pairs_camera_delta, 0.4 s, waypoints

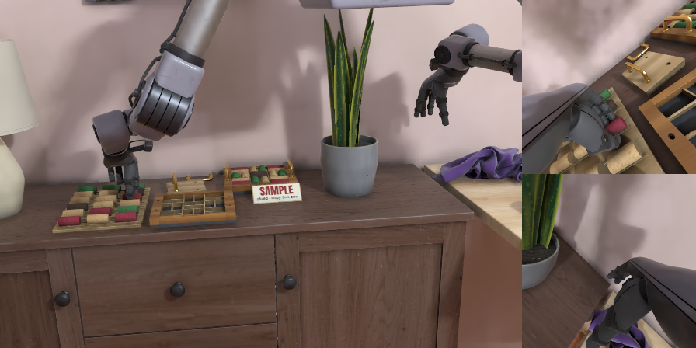R 444 -148 1508, 2 96 29, -28 -27 92, 96, tips 15 -12 123, 26 105 124, 5 106 125, -16 106 122, -40 102 103. L -328 52 1478, 4 95 30, 9 29 -95, 24, tips 15 -27 125, 22 -66 126, 5 -65 125, -11 -40 66, -27 -38 59. Base. Camera 499, -3 -96 -29

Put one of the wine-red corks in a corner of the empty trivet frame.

R: position x=+0 y=+0 z=+0 rotation rx=-0.1 ry=-0.1 rz=+0.1 | L: position x=+0 y=+2 z=+1 rotation rx=-0.3 ry=-0.2 rz=+0.0 grip=-20 thumb thumb_x=+0 thumb_y=-4 thumb_z=+0 index index_x=-1 index_y=+6 index_z=+0 middle middle_x=+0 middle_y=+6 middle_z=+1 ring ring_x=+0 ring_y=+0 ring_z=+0 little little_x=+0 little_y=+0 little_z=+0 | base forward=+0 left=+0 turn_left=+0.0
